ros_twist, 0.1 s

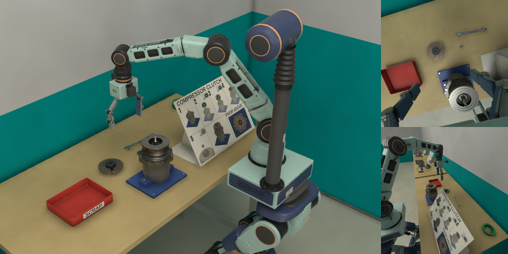R 503 302 251, 1 0 -100, 0 -100 0, 132. Base. Camera -790 1428 1259, 55 -65 -52, -76 -65 1

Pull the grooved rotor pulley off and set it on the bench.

twist: {linear: {x: -0.211, y: -0.077, z: 0.024}, angular: {x: 0.00, y: 0.00, z: 0.00}}
gripper: {position: 0.132}
cmd_vel: {linear: {x: 0.000, y: 0.000}, angular: {z: 0.00}}
